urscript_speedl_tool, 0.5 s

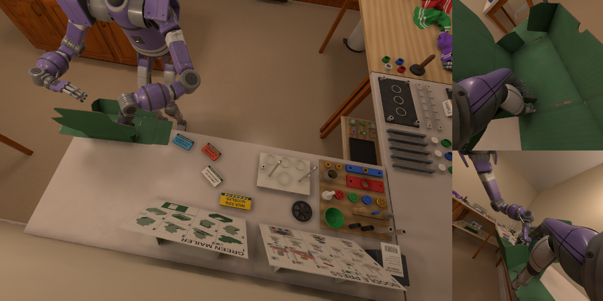R -677 920 694, 67 67 -32, 60 -74 -29, 96, tips 15 -13 123, 21 106 124, 4 107 126, -13 107 122. L -424 979 542, 25 97 -4, 95 -24 19, 19, tips 14 -40 123, 21 -53 121, 3 -95 124, -12 -72 122. Base. Camera 1826, 5 91 42, 100 -5 0

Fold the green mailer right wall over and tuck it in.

speedl(in_tool([0.012, -0.246, 0.006, -0.18, -0.24, 0.20]), a=5) # right
rq_move(0) # right
set_thumb([0.000, 0.000, 0.000]) # right
set_index([0.000, 0.000, 0.000]) # right
set_middle([0.000, 0.000, 0.000]) # right
set_ring([0.000, 0.000, 0.000]) # right
speedl(in_tool([0.000, 0.000, 0.000, 0.00, 0.00, 0.00]), a=5) # left
rq_move(244) # left
set_thumb([0.000, 0.000, 0.000]) # left
set_index([0.000, 0.000, 0.000]) # left
set_middle([0.000, 0.000, 0.000]) # left
set_ring([0.000, 0.000, 0.000]) # left
set_base([0.000, 0.000, 0.000])
